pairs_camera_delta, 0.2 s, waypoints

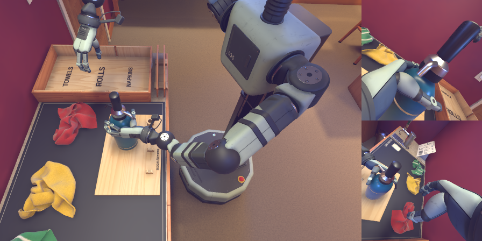R -294 -194 753, -5 56 83, -38 76 -53, 56, tips 13 5 105, 20 73 105, 6 74 105, -8 34 55. L -231 -14 850, -54 -70 48, 84 -45 30, 81, tips 12 15 101, 17 -93 103, 4 -98 101, -10 -103 94. Base. Camera 1701, 6 -55 -83

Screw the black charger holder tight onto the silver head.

R: position x=-4 y=-3 z=+2 rotation rx=+0.2 ry=-1.8 rz=-1.9 grip=-1 thumb thumb_x=+0 thumb_y=+1 thumb_z=+0 index index_x=+0 index_y=+0 index_z=+0 middle middle_x=+0 middle_y=-1 middle_z=+0 ring ring_x=+0 ring_y=+0 ring_z=+0 | L: position x=+1 y=+1 z=+0 rotation rx=+0.3 ry=-0.1 rz=-0.1 thumb thumb_x=-1 thumb_y=+10 thumb_z=-7 index index_x=+1 index_y=-9 index_z=-6 middle middle_x=-1 middle_y=-10 middle_z=-7 ring ring_x=-1 ring_y=-7 ring_z=-7 | base forward=+0 left=+0 turn_left=+0.0
